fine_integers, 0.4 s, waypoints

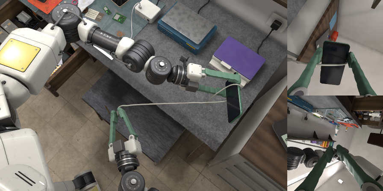R 416 198 533, 20 96 -21, -91 11 -40, 9. L 794 118 571, 83 -52 -22, 29 5 96, 75. Camera 406 -79 1416, 12 32 -94, 91 -41 -2
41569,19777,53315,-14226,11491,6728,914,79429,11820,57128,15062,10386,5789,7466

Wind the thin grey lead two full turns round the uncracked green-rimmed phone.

46039,19948,65315,-9865,14216,9894,48,76784,10822,48128,14536,10100,5997,6561
